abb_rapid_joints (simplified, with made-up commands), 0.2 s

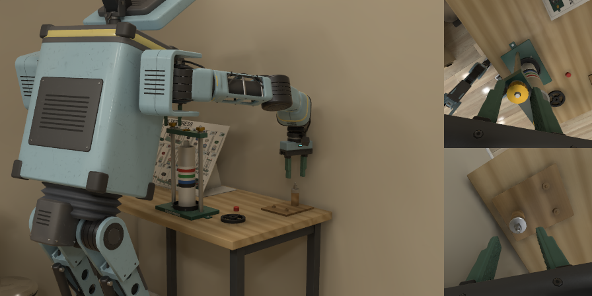R joints 102 32 -110 51 101 -70 -42, 619 -340 123, 0 0 -100, -87 49 0, 51. L joints 120 20 -94 111 -80 86 121, 385 30 309, 0 0 -100, 51 -86 0, 37. Torso joints 471. Base. Camera -1302 -1256 570, 83 53 -16, 54 -84 0
T_ROB_R: MoveAbsJ [102.4,31.6,-109.8,51.0,101.2,-69.6,-42.5], v10, fine, tool0;
T_ROB_R: g_MoveTo 51.2;
T_ROB_L: MoveAbsJ [119.6,19.8,-94.5,110.8,-80.0,85.7,120.9], v10, fine, tool0;
T_ROB_L: g_MoveTo 37.2;
Set_torso [471.4];
Set_base [0.0,0.0,0.0];

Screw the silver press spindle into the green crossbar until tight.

T_ROB_L: MoveAbsJ [120.7,19.7,-95.6,110.7,-79.2,84.7,148.3], v30, fine, tool0;
